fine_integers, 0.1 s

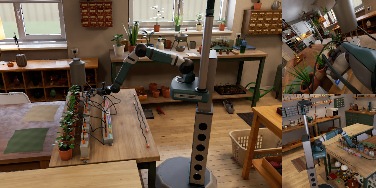R 792 137 126, 64 68 -35, 72 -69 -3, 0, tips 17 36 106, 19 51 108, 7 44 67. Base. Camera -10 1789 909, 20 -90 -39, -98 -22 1
79241,13711,12609,-20827,-8637,-14245,0,1741,3623,10621,1914,5116,10805,691,4361,6662,0,0,0

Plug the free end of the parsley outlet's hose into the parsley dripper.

79310,13739,13090,-20793,-8631,-14247,0,1854,4756,10045,2118,4056,10128,688,4366,6683,22,0,2
